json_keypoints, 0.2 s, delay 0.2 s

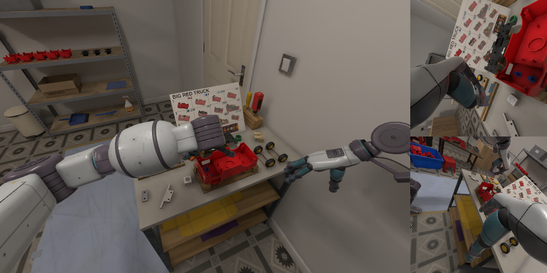R 533 -361 161, 0 0 -100, 29 96 0, 119, tips 21 -14 152, 30 130 154, 6 130 154. L 653 85 179, 3 48 -88, -100 4 -1, 9, tips 21 -36 153, 24 -75 155, 9 -56 79. Base. Camera 194 3 664, 76 2 -66, 2 -100 0
{"right": {"points": [533.6, -360.7, 280.9, 512.8, -427.1, 161.0, 553.5, -294.2, 160.9], "thumb": [21.4, -13.7, 151.9], "index": [29.9, 129.7, 153.6], "middle": [5.8, 130.4, 154.5]}, "left": {"points": [650.0, 28.3, 284.8, 638.9, 85.9, 179.2, 667.5, 84.9, 179.5], "thumb": [21.0, -36.5, 152.9], "index": [23.7, -75.2, 154.9], "middle": [8.7, -55.8, 78.7]}, "base": [0.0, 0.0, 0.000]}

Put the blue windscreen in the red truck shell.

{"right": {"points": [533.4, -361.3, 280.5, 512.9, -427.5, 160.4, 553.7, -294.6, 160.6], "thumb": [21.2, -13.5, 151.9], "index": [30.0, 129.5, 153.6], "middle": [5.7, 130.2, 154.5]}, "left": {"points": [659.0, 10.9, 288.0, 644.7, 66.3, 182.1, 664.6, 67.8, 182.1], "thumb": [22.6, -49.6, 149.4], "index": [25.9, -62.2, 151.0], "middle": [8.6, -55.8, 78.6]}, "base": [-0.1, -0.2, 0.000]}
